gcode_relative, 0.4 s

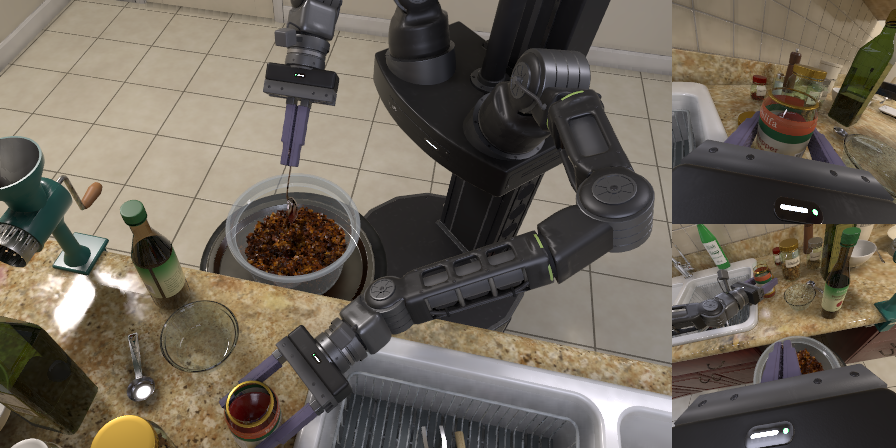R 529 98 180, 52 53 -68, 72 -69 1, 3. L 775 400 61, 97 9 -20, 10 -100 0, 71. Camera 794 661 810, -32 -52 -79, -85 53 0

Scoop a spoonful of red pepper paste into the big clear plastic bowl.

T1 G91 G1 X0.0 Y0.0 Z0.0 A0.0 B0.0 C0.0 S0.0
T2 G91 G1 X0.1 Y0.1 Z1.0 A0.0 B0.0 C0.0 S61.3
